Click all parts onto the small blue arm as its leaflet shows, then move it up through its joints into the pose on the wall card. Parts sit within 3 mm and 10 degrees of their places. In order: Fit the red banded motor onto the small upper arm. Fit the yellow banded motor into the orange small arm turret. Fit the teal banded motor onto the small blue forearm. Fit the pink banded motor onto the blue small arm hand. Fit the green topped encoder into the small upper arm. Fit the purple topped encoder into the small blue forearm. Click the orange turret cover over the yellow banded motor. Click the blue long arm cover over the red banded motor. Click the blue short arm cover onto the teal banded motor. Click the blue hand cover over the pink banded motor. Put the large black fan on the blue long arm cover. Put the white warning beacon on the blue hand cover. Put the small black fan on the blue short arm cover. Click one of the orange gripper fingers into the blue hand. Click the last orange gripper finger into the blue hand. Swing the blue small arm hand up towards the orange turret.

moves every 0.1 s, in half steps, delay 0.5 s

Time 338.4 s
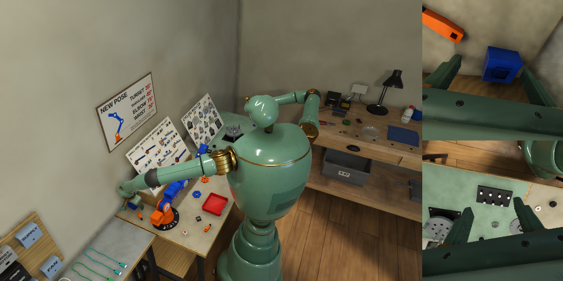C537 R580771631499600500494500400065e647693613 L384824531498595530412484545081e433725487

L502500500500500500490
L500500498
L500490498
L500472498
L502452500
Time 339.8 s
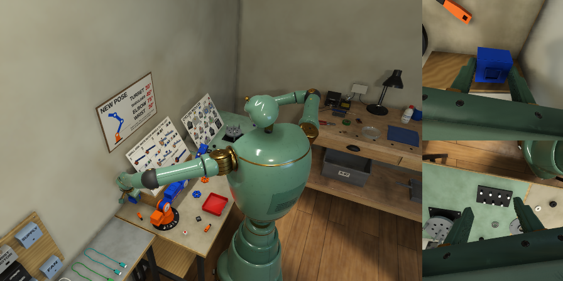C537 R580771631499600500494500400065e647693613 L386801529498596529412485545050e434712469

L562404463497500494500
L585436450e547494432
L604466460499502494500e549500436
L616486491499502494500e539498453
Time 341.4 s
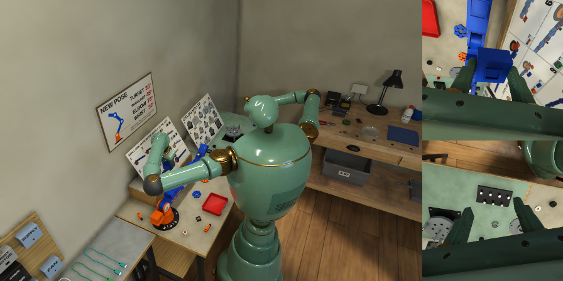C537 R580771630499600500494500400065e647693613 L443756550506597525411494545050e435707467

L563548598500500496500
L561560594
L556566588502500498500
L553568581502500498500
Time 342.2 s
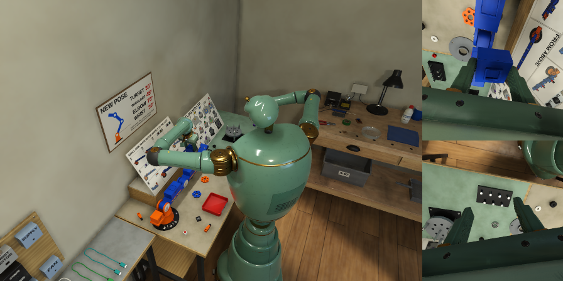C537 R580771631499600500494500400065e647693613 L471769594510597522411499545050e435716519

L505500506502500498500
L502498502
hold
L500500502504502504500
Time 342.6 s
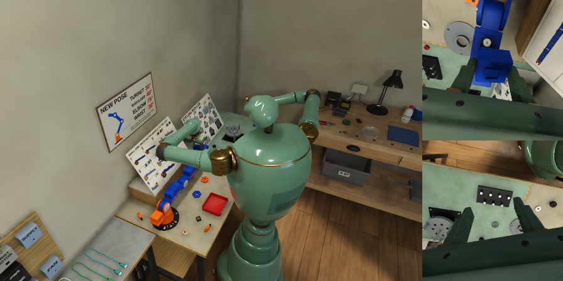C537 R580771631499600500494500400065e647693613 L479780607511597522411500545050e442722531

L500504500505502511500
L500508498506504515500
L500510496506504515500
L497512494503502512500
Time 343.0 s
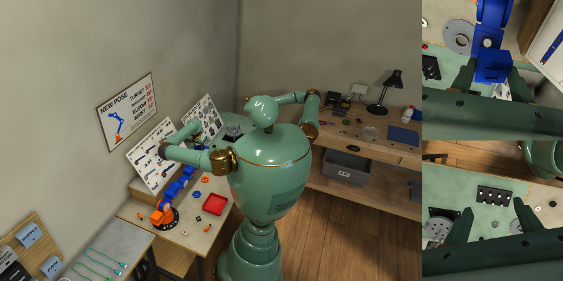C537 R580771631499600500494500400065e647693613 L479781608511597522410500544050e442722531

hold
L495510494498502502500
hold
hold
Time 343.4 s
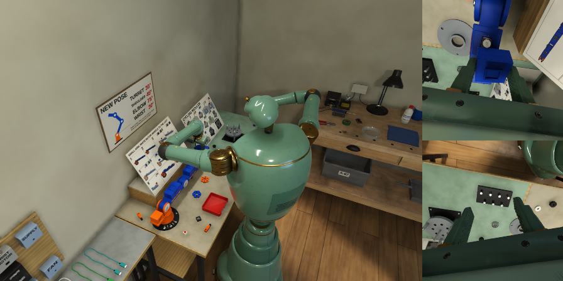C537 R580771631499600500494500400065e647693613 L480782608503597526412490546050e442722532

L498496496500500500500
L500482498504500498500
L501478494513502492500
L502486486521502488500
L502494480525502485500
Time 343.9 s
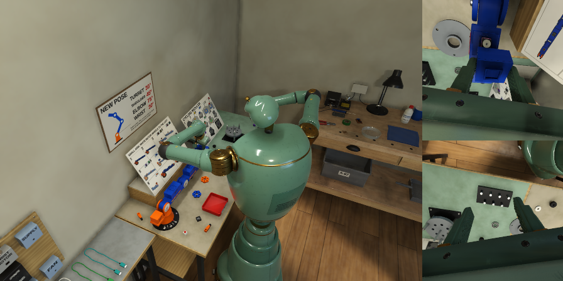C537 R580771631499600500494500400065e647693613 L480782608500596527412487546050e443722532

L500496480525502485500
L500496480525500485500
L500496480527500487500
L502496480525500487500
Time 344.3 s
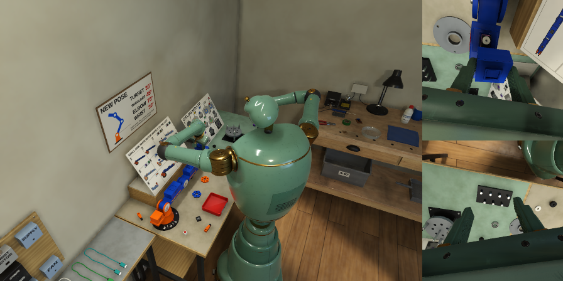C537 R580771631499600500494500400065e647693613 L480779607503594533412487546050e440722526

L500496482519502490500
L501498490511502495500
L502498498
hold
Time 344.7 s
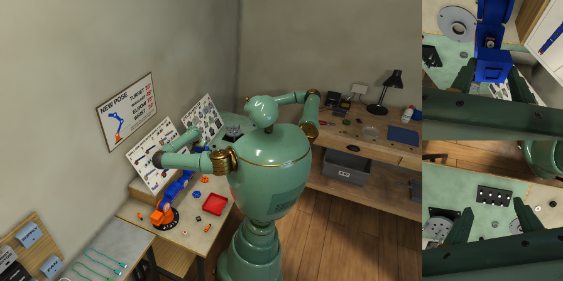C537 R580771631499600500494500400065e647693613 L480778603513586550411487544050e435726512

hold
hold
hold
L500500498
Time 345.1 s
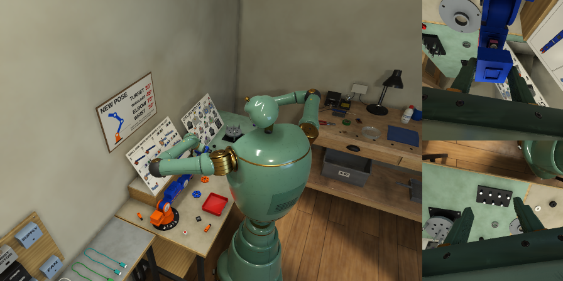C537 R580771631499600500494500400065e647693613 L480777600518578560411487543050e434727505

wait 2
L502500500
hold
L500500500
L498502496
L495508494498498498500
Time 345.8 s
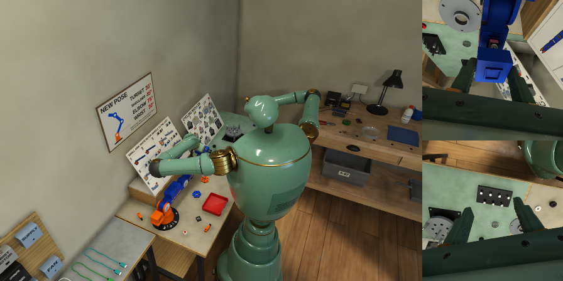C537 R580771631499600500494500400065e647693613 L480777600518578560411487543050e434727505

L495516494498496498500
L496522498
L500526502
L505528508
L505526508
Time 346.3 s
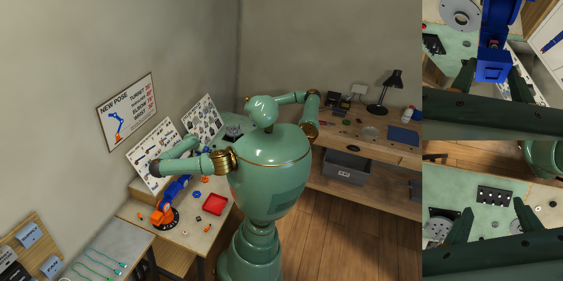C537 R580771631499600500494500400065e647693613 L479778600517578560411487543050e434727505

L505518506
L502510504
L500508504
L502506504
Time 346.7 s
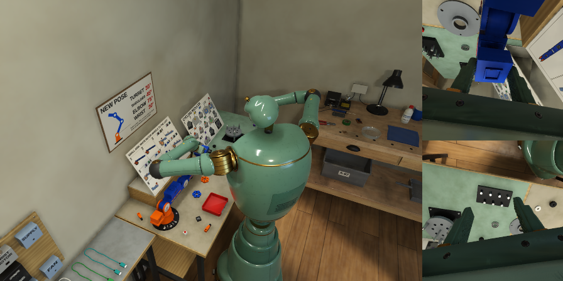C537 R580771631499600500494500400065e647693613 L479783600517579559410488542050e435730506

L502506504
L502508502
L502508502
L502506502
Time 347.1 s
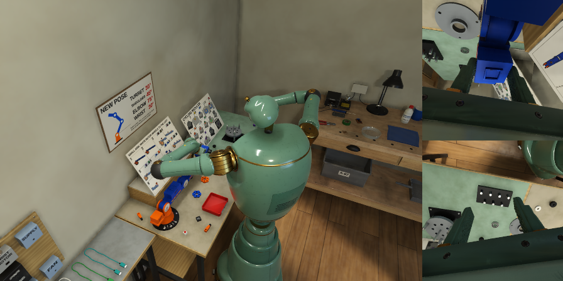C537 R580771631499600500494500400065e647693613 L480787602517579559410488542050e436732507

hold
hold
L502508504496498502500
L503510506491498505500
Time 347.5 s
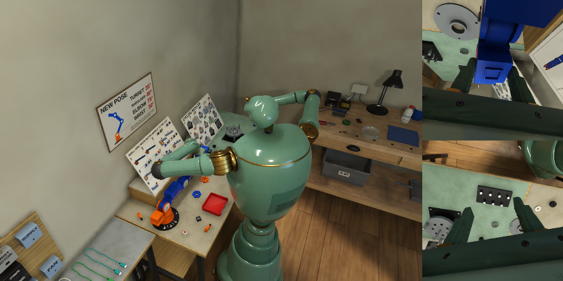C537 R580771631499600500494500400065e647693613 L480788602517579559410488542050e436732507

L503512506487498508500
L503514508485498508500
L503516508483498510500
L503516508481498510500
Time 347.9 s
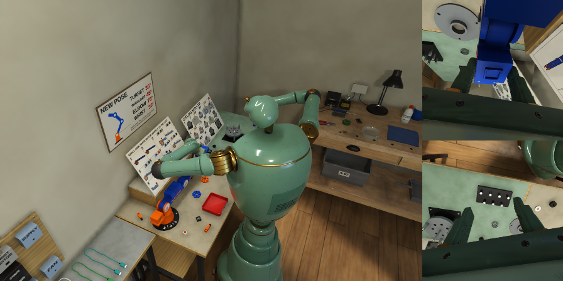C537 R580771630499600500494500400065e647693613 L480788602517579559410488542050e436732508

L503516506481500512500
L501516506483500512500
L500516504485500510500
L500514502487500509500
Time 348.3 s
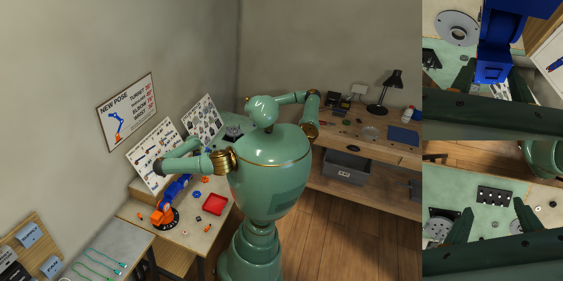C537 R580771631499600500494500400065e647693613 L481790603512586549411488544050e438731516

L498514502491500507500
L498514500494500505500
hold
L500516500
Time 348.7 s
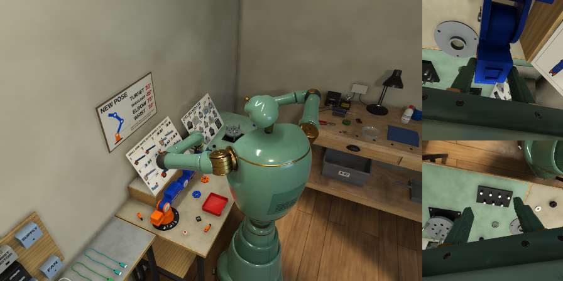C537 R580771631499600500494500400065e647693613 L482792605506593535412488545050e441730525

L500512500
L500508500
hold
hold
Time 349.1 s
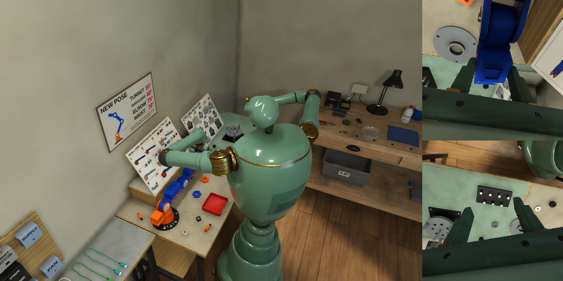C537 R580771630499600500494500400065e647693613 L482792605503595531412488545050e442730528

L500508500498502502515
hold
hold
hold
hold
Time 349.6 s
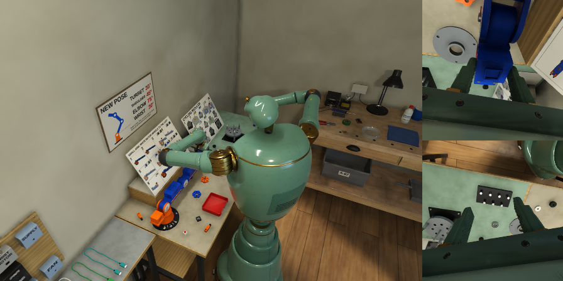C537 R580771630499600500494500400065e647693613 L482792605502595530412488545050e442730528

hold
L500496500
L500482500
L500466498
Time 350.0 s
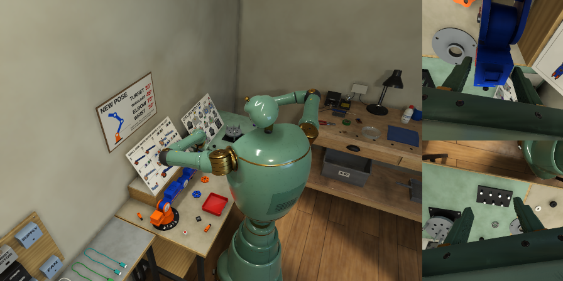C537 R580771631499600500494500400065e647693613 L482794605502595530412488546065e443730529

L500456498e494470503
L500450500
L500438500
L500430498
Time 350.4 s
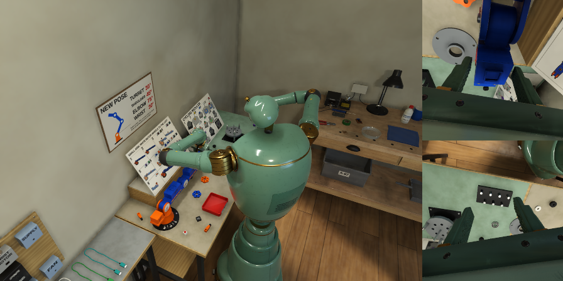C537 R580771631499600500494500400065e647693613 L482792605502595530412487546065e443729529

L498436500
L500454500
L500476500
L500492500
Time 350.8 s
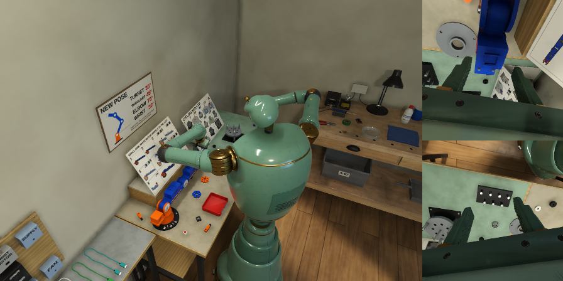C537 R580771631499600500494500400065e647693613 L482781605502595530412487546065e441722529

hold
hold
B501498501
B505493505
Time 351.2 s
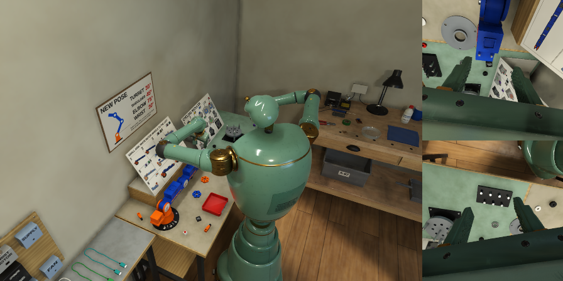C537 R580771631499600500494500400065e647693613 L482771605502595530412487546065e440717529

B510486510
B514479516
B518474520
B522469524
B524467526
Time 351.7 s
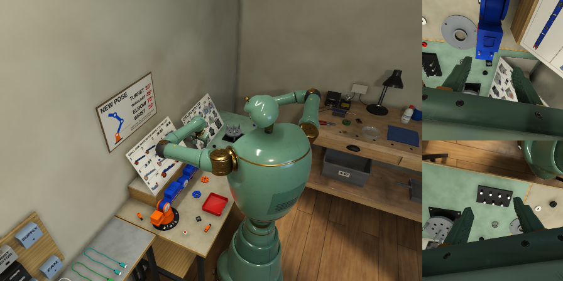C537 R580771631499600500495500400065e647693615 L482770606502595530412487546065e441717530

B525466527
B524466526
B522468524
B519472521
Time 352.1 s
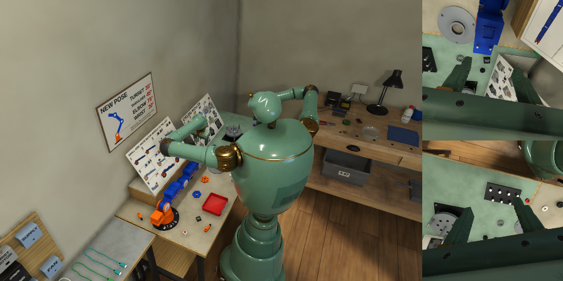C537 R580771644499600500501500400065e648693631 L483770612500595530409487541065e447717534

B516477517
B511484512
B506492506
hold
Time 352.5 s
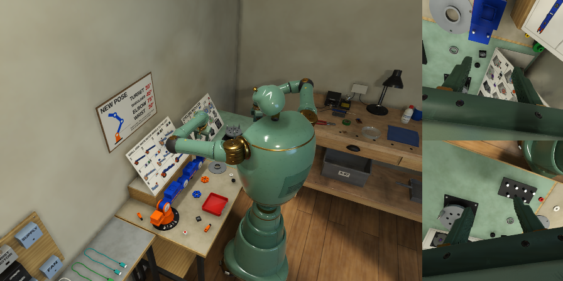C537 R578771660499600500508500400065e646693652 L484771621498596530407487533065e454717539

hold
hold
hold
hold
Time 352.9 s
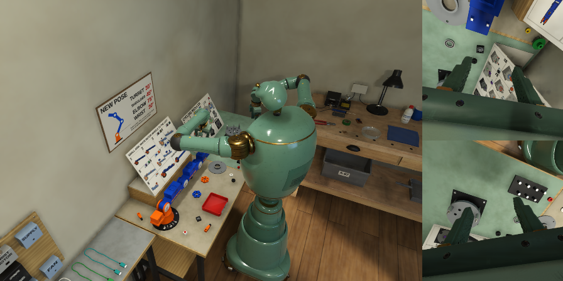C537 R577771668499600500512500401065e645693662 L484771625497596529405487530065e457717542

hold
L500502500500498500483
L501516512500486500500
L503532526500468500500
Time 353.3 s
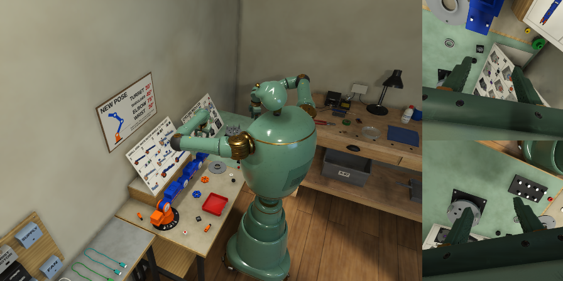C537 R576771668499600500512500401065e645693663 L484771625497595530405487530065e457717543

L503552542500450500500
L504566552500438500500
L508574555504430500500
L512578557506426501500
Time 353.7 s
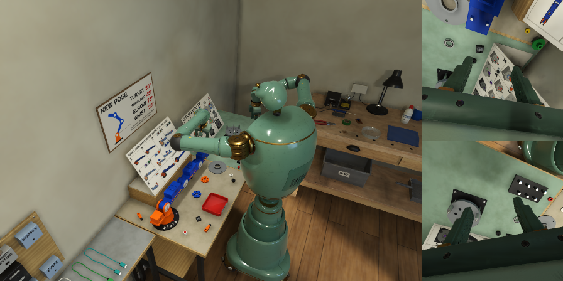C537 R576771667499600500512500401065e645693662 L484772626496596529404488526048e457718544

L522580552508426503500
L531580547512428503500
L540578538517428504500
L546576531517428506500
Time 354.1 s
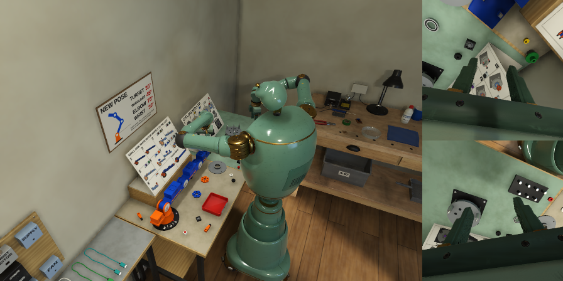C537 R576771667499600500512500401065e645693662 L485786636485596524402489482048e465723558

L549574527519432506500
L549568523519438506500
L540552518517450506500
L530534513513466505500
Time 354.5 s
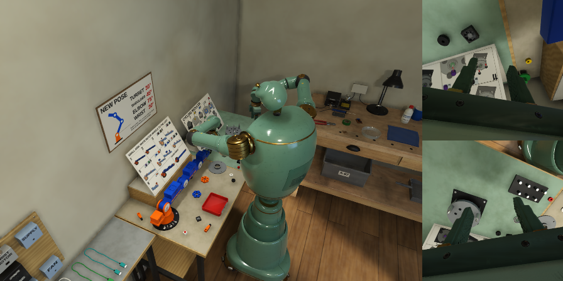C537 R576771667499600500512500401065e645693662 L491804646471594518426491433048e480733572

L515516506508482503500
hold
L500500498
hold
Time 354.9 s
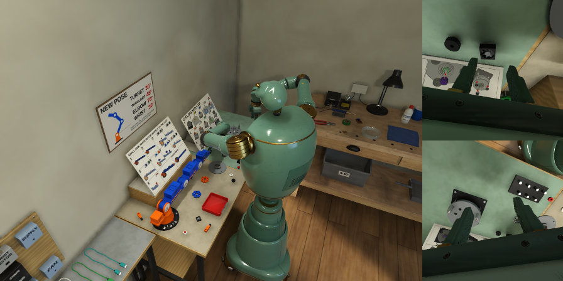C537 R576771667499600500512500401065e645693662 L501819651460591512464497407048e499743581

L498500500
L485502506500498500500
L471506509500494500500
L473514507
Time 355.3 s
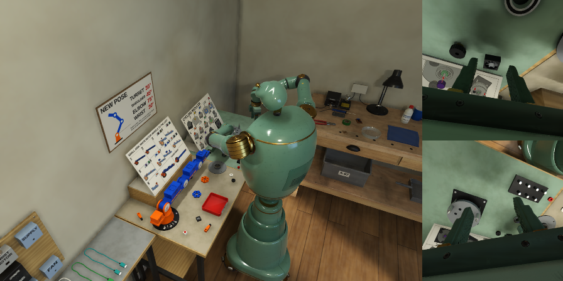C537 R576771667499600500512500401065e645693662 L503821652458590512472500404048e503744582

L479518506500498500500
L487520506
L490518503
L496512500
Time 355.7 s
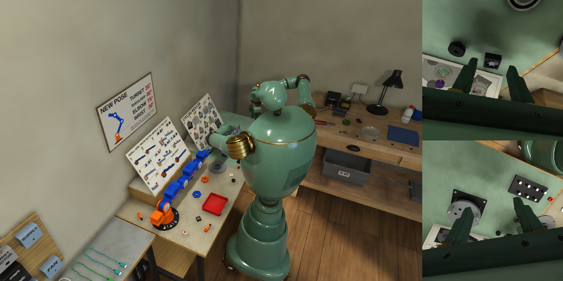C537 R576771667499600500512500401065e645693662 L499822653458590511474500403048e504744583

hold
hold
hold
hold
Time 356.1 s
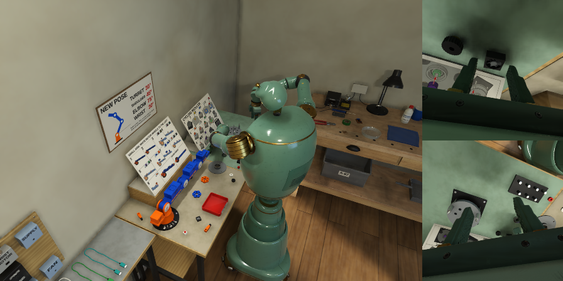C537 R576771667499600500512500401065e645693662 L496826654458590510475500403048e509745584

L500498500500500500460
L500498498500500500460
L500500498500500500470
hold
hold
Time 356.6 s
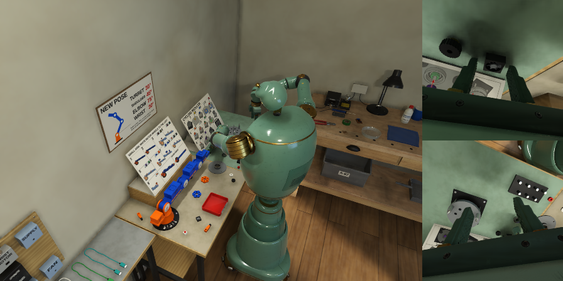C537 R576771667499600500512500401065e645693662 L496827654458590511475500403048e509746584

L500498500
L500496500
L500480498
L500462496e462478498
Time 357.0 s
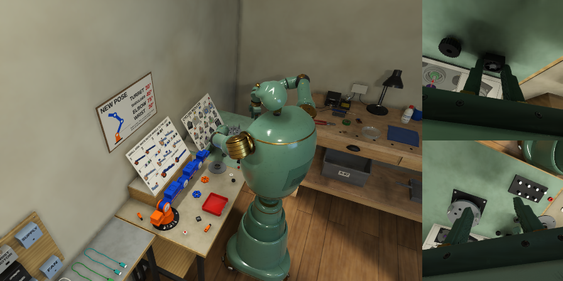C537 R576771667499600500512500401065e645693662 L496827654458590511475500403029e509746584

L497444492
L494430487
L491408477498502500500
L487390469498504500500
L484382462498504498500e422438472
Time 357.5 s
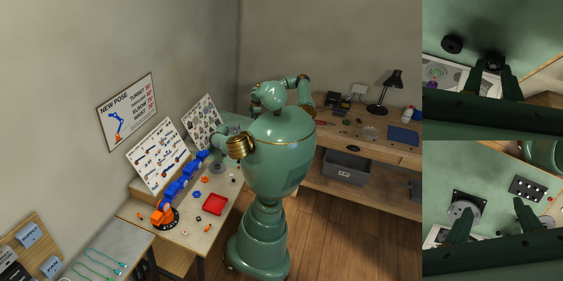C537 R576771667499600500512500401065e645693662 L496823654457590511475500403029e505744583

L481382456498504498500
L473392441496504500500
L465408421496504500500
L457436402498504500500
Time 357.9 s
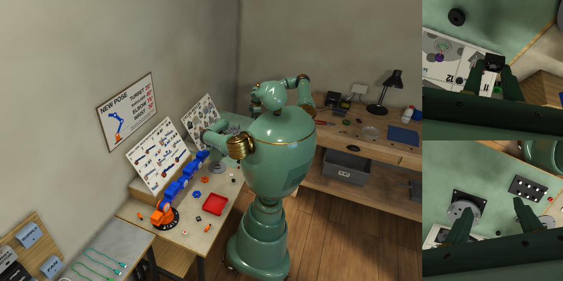C537 R576771667499600500512500401065e645693662 L494803650458590513473500404029e489735579

L451462389498504498500
L449484381496504498500
L448496379496504500500
L448500379498504500500
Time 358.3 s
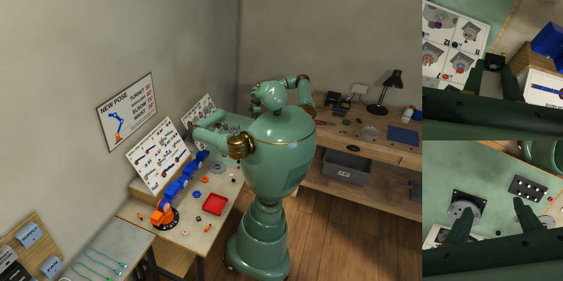C537 R576771668499600500512500401065e645693662 L488780638458590514468500405029e473722569

L448502379498504498500
L448502379498506498500
L447502381
L437502386498504500500
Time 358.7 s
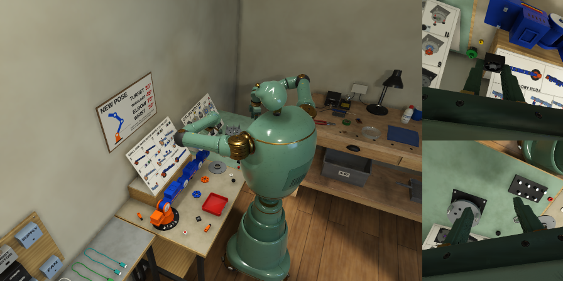C537 R576771667499600500512500401065e645693662 L477775614459590516465500406029e458718546

L428502395500506500500
L426506398500506498500
L430506393
L439506388500504500500
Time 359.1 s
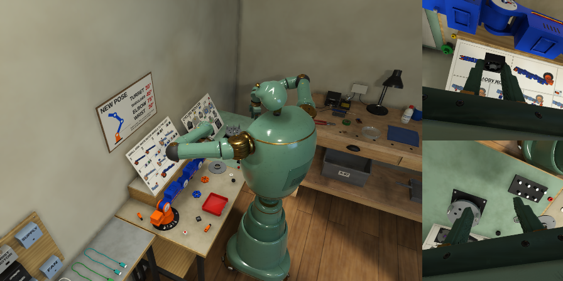C537 R576771667499600500512500401065e645693662 L466775588460590517461500408029e453716516

L451508385500506500500
L467510383500506500500
L479510388500504500500e579468415
L490506413
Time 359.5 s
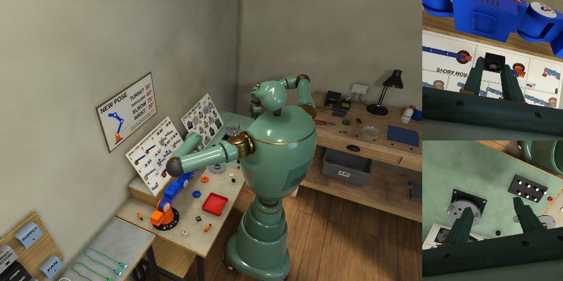C537 R576771667499600500512500401065e645693662 L450776565461590519457500410029e461711485

L495504438500502500500
L500504468
hold
L500500500
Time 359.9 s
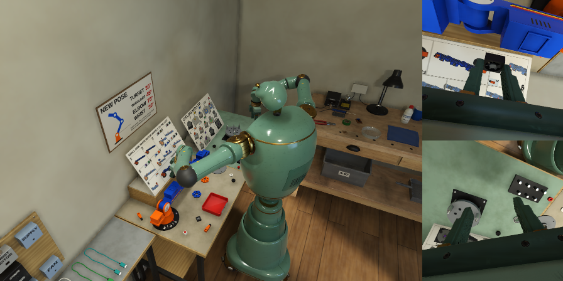C537 R576771667499600500512500401065e645693662 L441778540461590520454500411029e476702463

hold
L500500500
L504510496500498502500
L505520491502496504500
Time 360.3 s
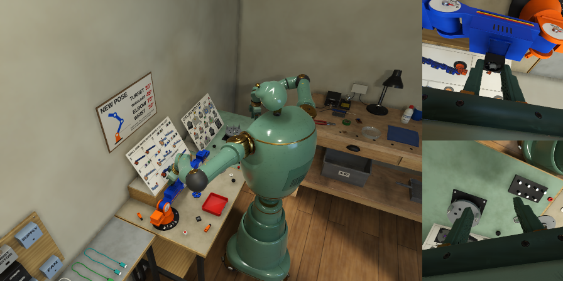C537 R576771667499600500512500401065e645693662 L441779532461590521453500412029e483700458

L503520492
L502514496
L502510498
L500508500
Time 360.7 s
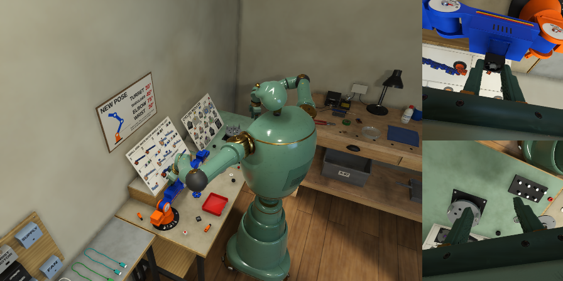C537 R576771667499600500512500401065e645693662 L441780531461590520453500412029e483700458

L498508500
L498508500
L498510500
L498512500
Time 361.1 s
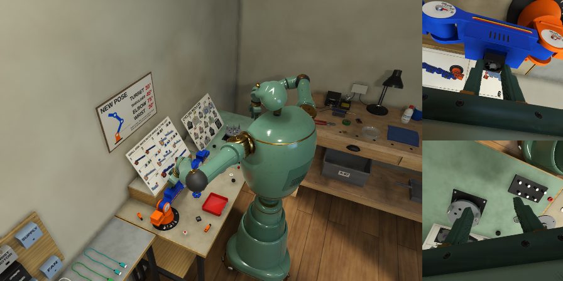C537 R576771667499600500512500401065e645693662 L441783530460589521454500411029e483701458

L500516498
L500520498
L500520500
hold
